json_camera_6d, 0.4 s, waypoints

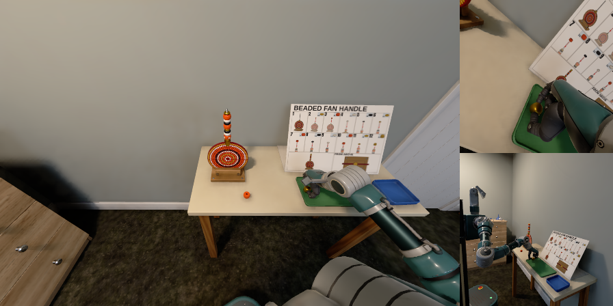R 316 152 639, 1 74 67, 2 -67 74, 11, tips 18 29 107, 18 64 108, 7 45 63, -10 43 56, -22 42 51. Base. Head -25 42. Camera 554, 0 -74 -67
{"arm": {"position": [0.316, 0.152, 0.639], "rotation": [-1.000, -0.008, 0.020, 0.021, -0.670, 0.742], "gripper": 0.011, "thumb": [0.018, 0.029, 0.107], "index": [0.018, 0.064, 0.108], "middle": [0.007, 0.045, 0.063], "ring": [-0.010, 0.043, 0.056], "little": [-0.022, 0.042, 0.051]}, "base": [0.000, 0.000, 0.000], "head": [-0.437, 0.732]}

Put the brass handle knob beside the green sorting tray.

{"arm": {"position": [0.316, 0.156, 0.644], "rotation": [-1.000, -0.006, 0.019, 0.018, -0.671, 0.741], "gripper": 0.000, "thumb": [0.018, 0.035, 0.104], "index": [0.019, 0.056, 0.103], "middle": [0.007, 0.045, 0.063], "ring": [-0.011, 0.042, 0.056], "little": [-0.022, 0.042, 0.051]}, "base": [0.000, 0.000, 0.000], "head": [-0.435, 0.733]}
